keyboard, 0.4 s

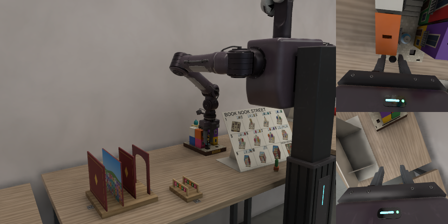R 521 239 1657, -31 95 -6, -21 0 98, 42. L 216 454 1492, -4 100 8, 85 0 52, 32. Base. Camera 532, 0 19 98, 100 2 0

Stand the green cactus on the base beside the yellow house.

R> r7 L> a5 r51 s9 z22
